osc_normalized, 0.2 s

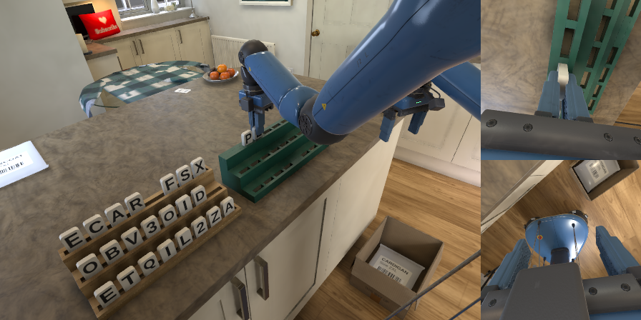R 446 -120 115, 4 1 -100, 0 -100 -1, 94. L 621 257 135, 0 0 -100, -90 -44 0, 11. Base. Camera -85 509 549, 79 -21 -57, -31 -95 -8

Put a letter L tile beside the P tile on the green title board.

[0.000, 0.000, 0.000, 0.000, 0.000, 0.000, -1.00, 0.000, 0.000, 0.000, 0.000, 0.000, 0.000, 0.37, 0.000, 0.000, 0.000]
